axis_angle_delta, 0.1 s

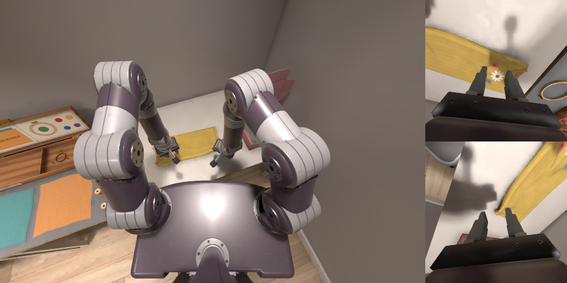R 355 -38 890, 29 15 -94, 40 88 27, 41. L 348 203 890, 14 1 -99, -44 90 -5, 40. Base. Head 0 62. Camera 9 0 1650, 47 0 -88, 0 -100 0

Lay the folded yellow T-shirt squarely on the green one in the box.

right position: -0.2 0.1 0.1; rotation: -0.51 -0.86 -0.02 0.1
left position: -0.2 0.1 0.1; rotation: -0.37 -0.92 0.09 0.1
base: 0.0 0.0 0.0
